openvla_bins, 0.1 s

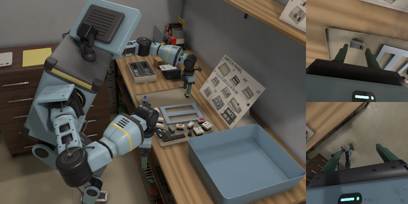R -33 217 1117, -4 81 59, -4 59 -81, 110. L 224 -82 1772, -3 81 59, 27 58 -77, 53. Base. Camera 1027, 4 -81 -59

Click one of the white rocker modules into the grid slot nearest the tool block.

128 128 128 128 128 128 255 130 129 130 128 128 128 123 128 128 128
